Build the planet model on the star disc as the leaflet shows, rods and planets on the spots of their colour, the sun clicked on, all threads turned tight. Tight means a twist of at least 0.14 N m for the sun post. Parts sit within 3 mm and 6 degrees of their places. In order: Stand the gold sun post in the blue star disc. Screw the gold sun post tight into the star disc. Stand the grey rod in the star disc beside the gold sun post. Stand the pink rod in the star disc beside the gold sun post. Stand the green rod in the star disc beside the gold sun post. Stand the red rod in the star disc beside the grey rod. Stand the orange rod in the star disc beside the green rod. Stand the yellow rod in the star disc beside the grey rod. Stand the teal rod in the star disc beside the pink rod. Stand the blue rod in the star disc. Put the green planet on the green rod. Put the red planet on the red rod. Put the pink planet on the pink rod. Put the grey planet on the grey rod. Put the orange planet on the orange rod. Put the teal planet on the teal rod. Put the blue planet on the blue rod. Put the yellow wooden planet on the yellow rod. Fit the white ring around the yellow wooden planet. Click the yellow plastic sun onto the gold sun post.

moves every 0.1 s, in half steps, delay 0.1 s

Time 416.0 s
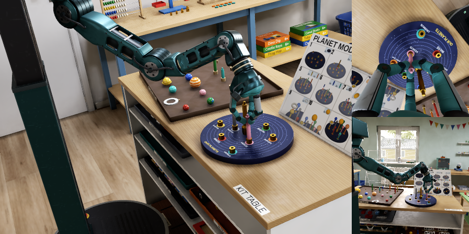C529 R536670542499600501444499583006t500490651i511506651m491505651e469633583

Rm522489485
Rt500509495i487493492m513494493
Rt500501500i499499500m501499500
Rt500499500i501500500m499500500
Rt500499500i501501500m499501500
Rt500498499i501501499m499501499
Rt500498499i502501499m498501499
Rt500496500i503502500m497502500
hold
Rt500496501i501501501m497502501
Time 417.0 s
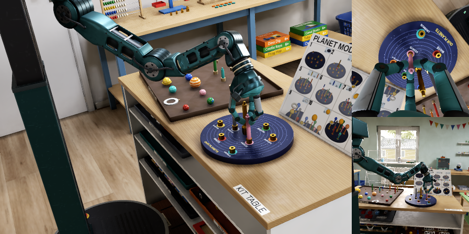C529 R536670542499600501444499583014t500486651i515508651m487507651e469633583

hold
R500494500t500498501m498501501
R500480500
R499462504t500497500i502501500m497502500
R498440508500498502500t500497500
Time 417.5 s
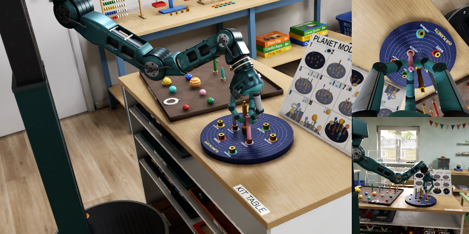C529 R536667543499600501444499583020t500481652i516509652m484509652e470632583

R498430526500494502500i502501500
R495438556500488500500
R491460586500484500500
R488480604500480500500
R489494610500478500500
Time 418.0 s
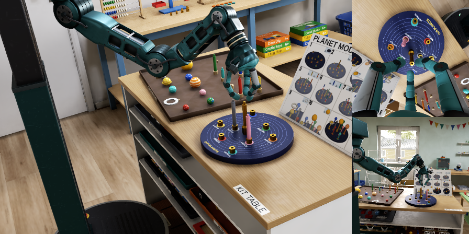C529 R534653556500600500437500577026t500479652i518510652m482511652e472632587

R489502612502478502500
R489508612502480502500
R489510612502478500500
R489512612502478500500
R489512612500478500500
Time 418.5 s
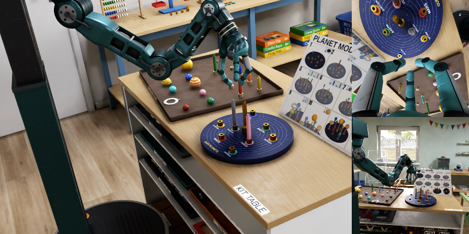C529 R531654586500600500423500563026t500479652i518510652m482511652e470640603

R489512610500480500500
R489510610502480500500
R489512610502478502500
R489512610500478500500
R489512610500478500500
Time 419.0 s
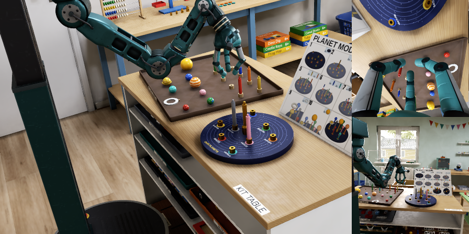C529 R528657615499600500412500547026t500479652i518510652m482511652e466645618

R489510612502478500500
R489510612502480500500
R489510610502480500500
R489512610500478500500
R491510611500478498500
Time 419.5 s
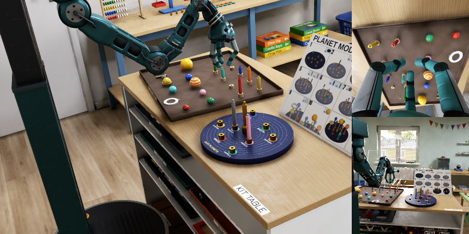C529 R525660645499600500404499529026t500479652i518510652m482511652e463647633

R489510610500478498500
R489510610502478500500
R489512610502480500500
R489512610502480500500
R490510608500480498500
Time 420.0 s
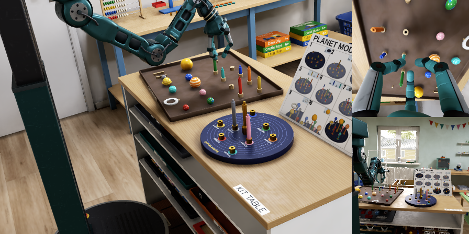C529 R523663674500600500400500510026t500479652i518510652m482511652e459644647

R490510606500480498500
R491508592502482498500
R492506570502486500500
R496504546502490500500
R498502526
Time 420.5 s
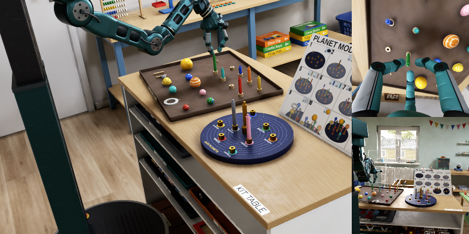C529 R520666698500600500400500494026t500479652i518510652m482511652e457637658

R499502512500498498500
R499500504
hold
hold
hold
R500522498
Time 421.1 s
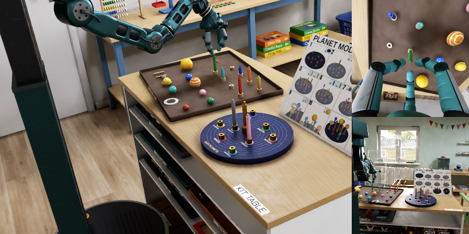C529 R520666701500600500400500492026t500479652i518510652m482511652e457636660

R500542500502498500500
R500550500
R502542500500500500500
R500524500
R500508500
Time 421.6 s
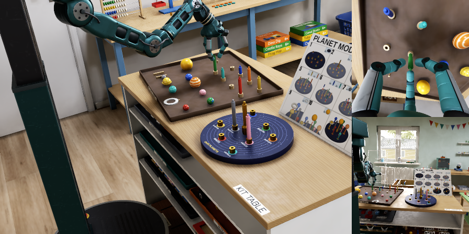C529 R520675701500600500400500492026t500479652i518510652m482511652e455639658

R500500500
Rt500503500i498499500m502499500
Rt500508500i496498500m507496500
Rt500505500m508495500
Rt500505500i496498500m504498500
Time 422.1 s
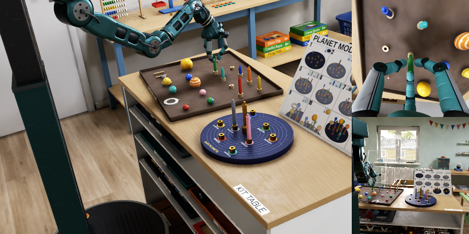C529 R520676701500600500400500492018t500484652i516509652m485509652e455640658

Rt500504500i496498500m504498500
Ri496498500
Rt500505498i493496497m507496497
Rt500514492i481489488m519489487
Rt500521487i474485480m527485479
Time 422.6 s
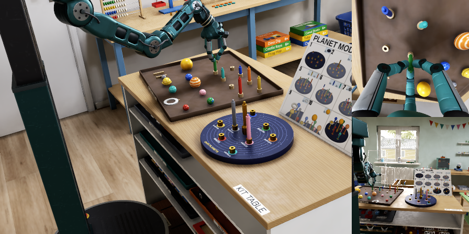C529 R520676701500600500400500492008t500488652i512507652m490506652e455640658

R500494500t500517490i478487484m522487484
R500488500t500515491i479488485m521488485
R500480500
R500476498t500516491i478487485
R506466491500502500500
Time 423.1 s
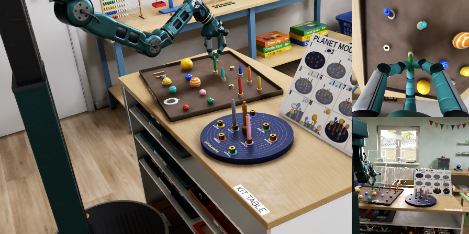C529 R520673701500600500400500492006t500489651i511506652m491505651e455639659

R515458479500506500500t500516490i478487484m522487484
R533460452500514500500
R549470427500522502500
R559482411500526502500
R561488405500526500500t500517490i476486483m523487483
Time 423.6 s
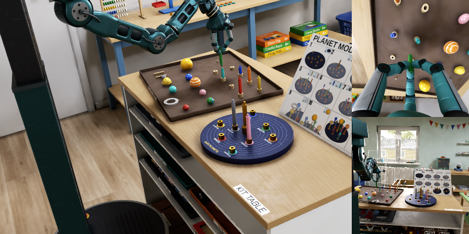C529 R528664689500600500400500504006t500490651i511506652m491505651e461635656

R560494401498526500500t500518489i476486482m524486482
R555494402498526500500
R551496401500526500500
R548496398500526500500
R544496395500526500500
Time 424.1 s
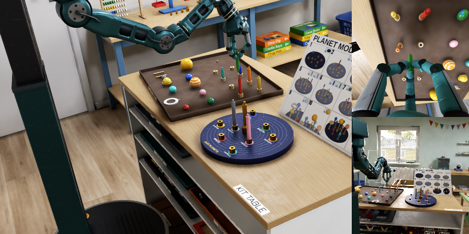C529 R543663663499600500404499528006t500490651i511506652m491505651e470632645

R541496392498526498500
R535498391498526498500
R531498392498526500500
R525496391500528500500
R521496390500528500500
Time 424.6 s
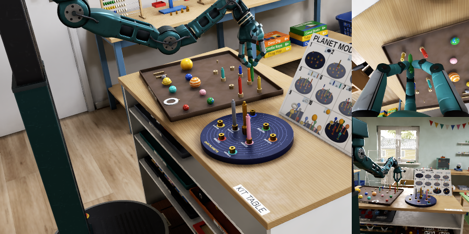C529 R553662634500600500413500550006t500490651i511506652m491505651e477628631

R516498387500526500500
R511496388498526500500
R505496386498526500500
R501496387498526500500
R499498387500526500500
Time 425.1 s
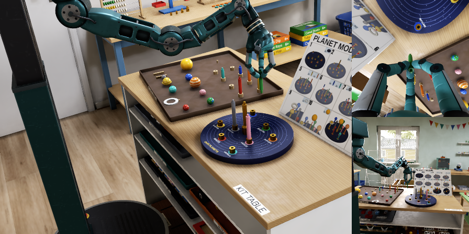C529 R556661604500600500428500570006t500490651i511506652m491505651e481625617

R497496387500526500500
R491496387498526500500
R489496389498526500500
R490498401498524500500
R491498416500520500500
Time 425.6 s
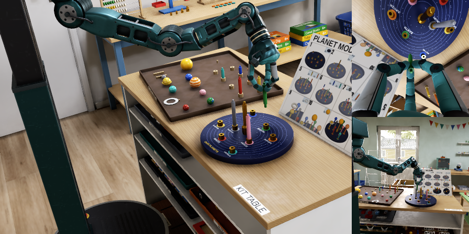C529 R554660574500600500447500585006t500490651i511506652m491505651e482620602

R491498441500514500500
R494498462498508500500
R497498485498504500500
hold
R500500502
